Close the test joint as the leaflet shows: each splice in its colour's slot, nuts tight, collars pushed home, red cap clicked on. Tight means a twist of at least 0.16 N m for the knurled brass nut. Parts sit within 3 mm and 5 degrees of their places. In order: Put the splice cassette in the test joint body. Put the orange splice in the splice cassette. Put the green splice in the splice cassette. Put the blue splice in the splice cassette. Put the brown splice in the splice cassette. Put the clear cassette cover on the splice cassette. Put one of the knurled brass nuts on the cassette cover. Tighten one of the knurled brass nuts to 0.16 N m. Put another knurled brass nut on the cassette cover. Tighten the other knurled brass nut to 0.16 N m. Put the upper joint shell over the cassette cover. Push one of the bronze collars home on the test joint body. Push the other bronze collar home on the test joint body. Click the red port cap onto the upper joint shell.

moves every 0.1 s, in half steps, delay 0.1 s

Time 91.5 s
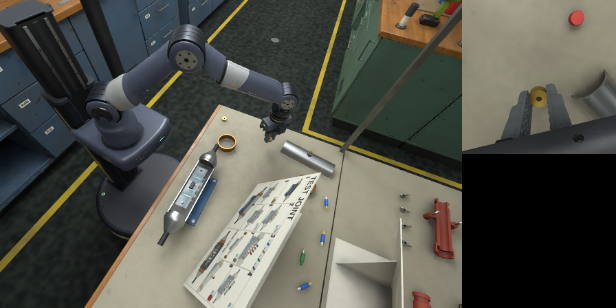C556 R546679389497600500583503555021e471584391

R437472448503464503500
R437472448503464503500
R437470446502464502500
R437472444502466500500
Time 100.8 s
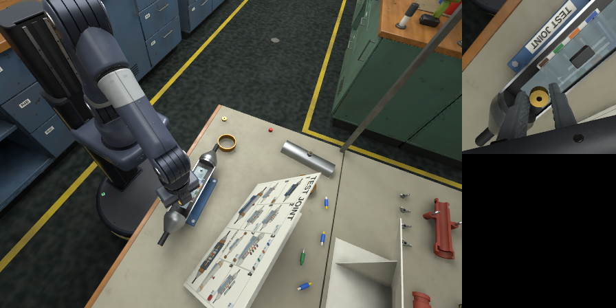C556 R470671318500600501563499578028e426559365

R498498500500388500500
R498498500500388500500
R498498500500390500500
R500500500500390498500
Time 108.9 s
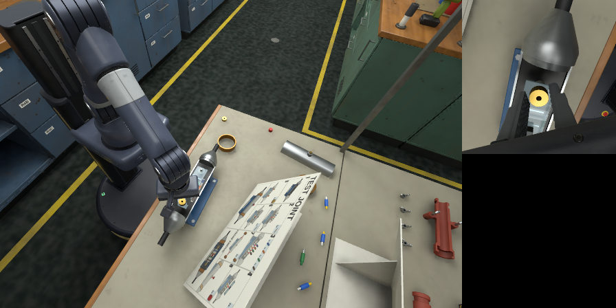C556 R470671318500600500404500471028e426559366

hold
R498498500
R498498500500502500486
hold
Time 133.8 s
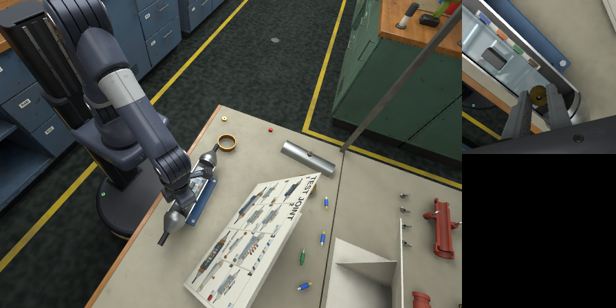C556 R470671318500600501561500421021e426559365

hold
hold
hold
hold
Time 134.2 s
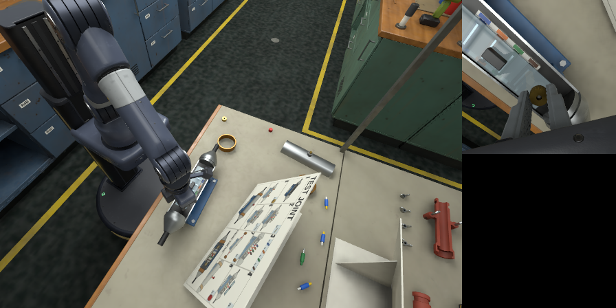C556 R470671318500600501561500421021e426559365

hold
hold
hold
hold
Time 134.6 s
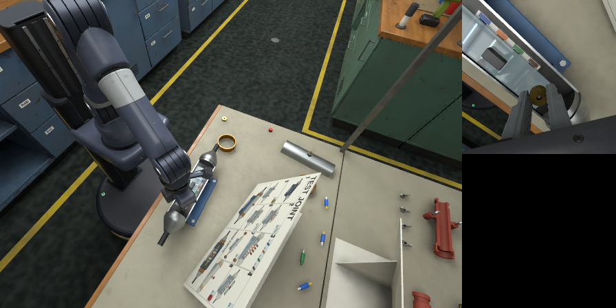C556 R470671318500600500561500421021e426559365

hold
hold
hold
hold
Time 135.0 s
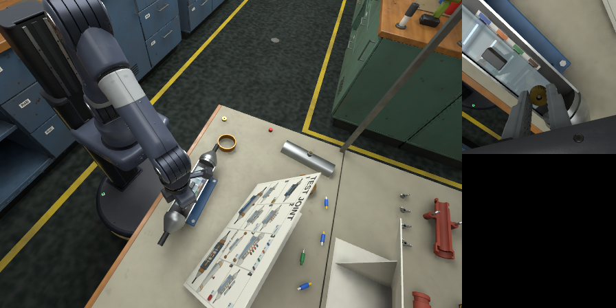C556 R470671318500600501561500421021e426559365

hold
hold
hold
hold
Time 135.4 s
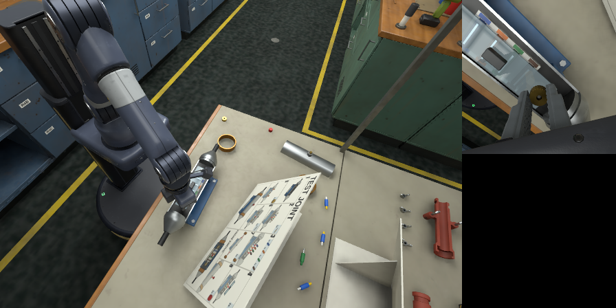C556 R470671318500600501561500421021e426559365

hold
hold
R500500500500532500500
R500500500500558500500
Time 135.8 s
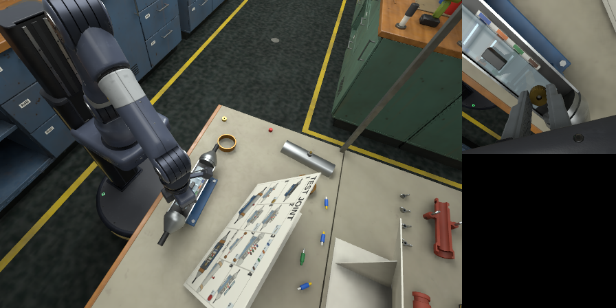C556 R470671318500600501559500419021e426559365

R500500500500544500500
hold
hold
hold
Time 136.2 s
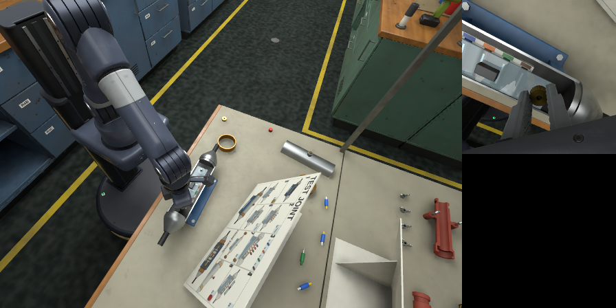C556 R470671318500600501537501407021e426559365

hold
hold
hold
hold
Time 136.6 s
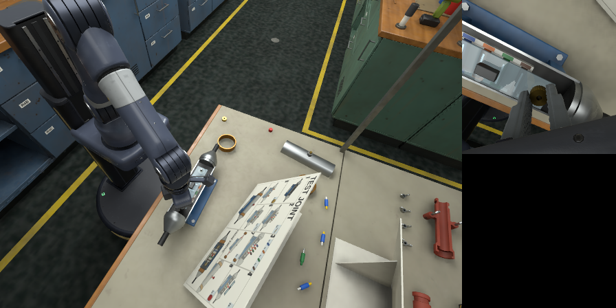C556 R470671318500600500537500407021e426559365

hold
hold
hold
hold
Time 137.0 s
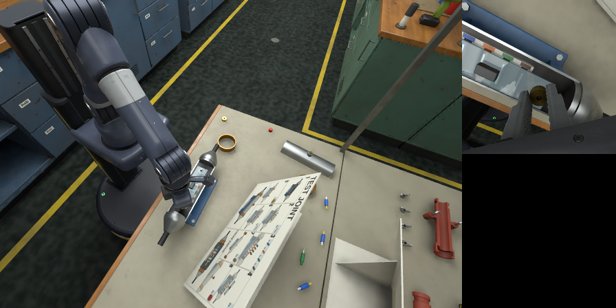C556 R470671318500600501537500407021e426559365

hold
hold
hold
hold
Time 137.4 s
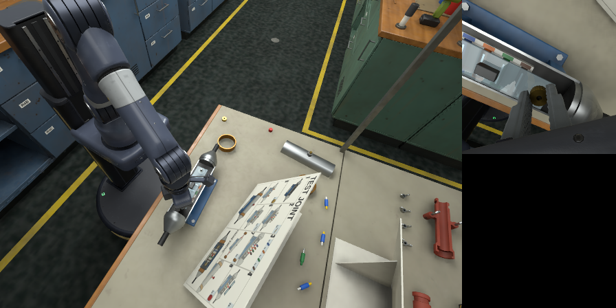C556 R470671318500600501537500407021e426559365

hold
hold
hold
hold
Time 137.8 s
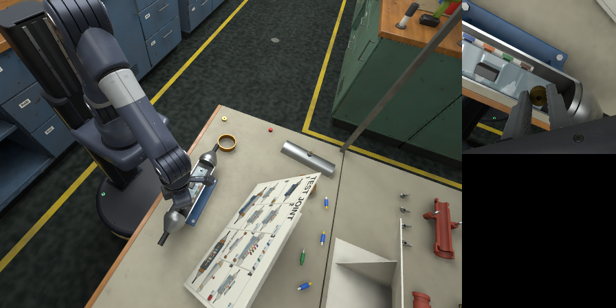C556 R470671318500600501537500407021e426559365

hold
hold
hold
hold
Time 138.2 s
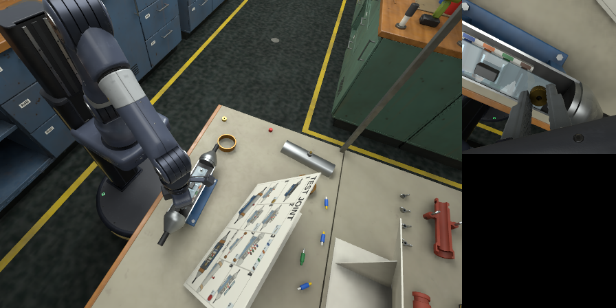C556 R470671318500600501537500407021e426559365

hold
hold
hold
hold
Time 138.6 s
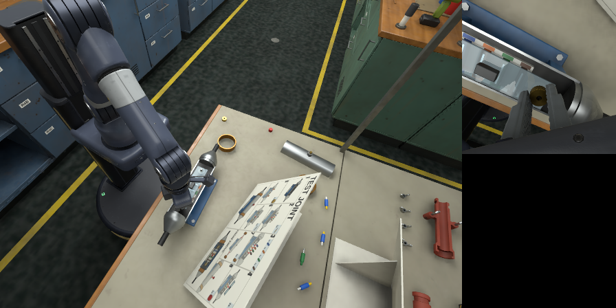C556 R470671318500600501537500407021e426559365

hold
hold
hold
hold
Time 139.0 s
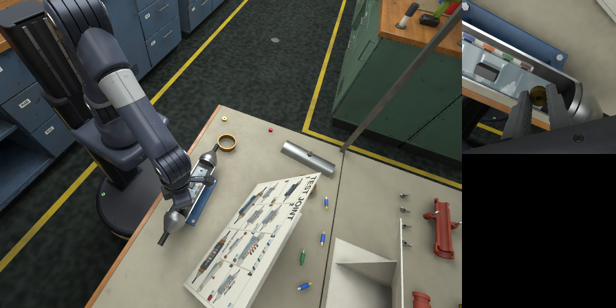C556 R470671318500600501537500407021e426559365

hold
hold
hold
hold
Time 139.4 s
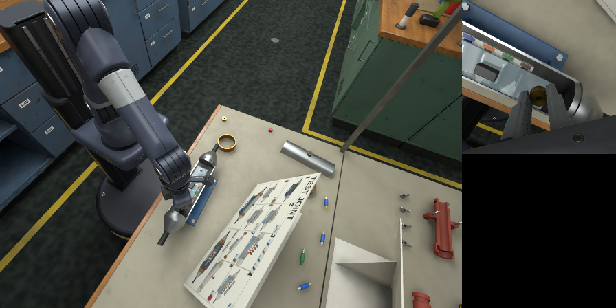C556 R470671318500600501537500407021e426559365

hold
hold
hold
hold
